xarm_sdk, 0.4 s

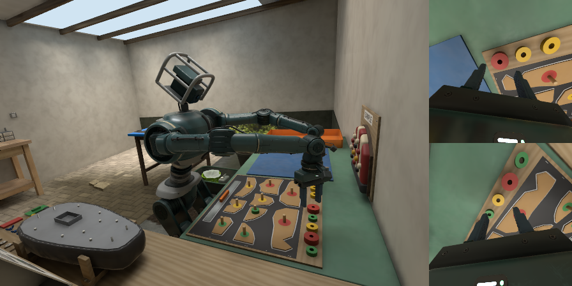R 608 -143 129, -1 0 -100, -70 -71 1, 54. L 609 244 86, -1 0 -100, -49 -87 0, 62. Base. Camera 637 -907 559, -44 86 -25, 90 43 -10
right.set_servo_cartesian([608.4, -142.7, 128.9, 179.6, 0.1, -44.8])
right.set_gripper_position(414)
left.set_servo_cartesian([609.4, 243.6, 85.9, -180.0, 0.4, -29.2])
left.set_gripper_position(478)
base.move(0.0, 0.0, 0.0)

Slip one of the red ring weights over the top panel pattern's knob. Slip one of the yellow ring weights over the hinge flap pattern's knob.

right.set_servo_cartesian([611.7, -140.6, 118.7, 179.6, 0.1, -44.8])
left.set_servo_cartesian([611.6, 243.7, 73.6, -180.0, 0.5, -29.7])
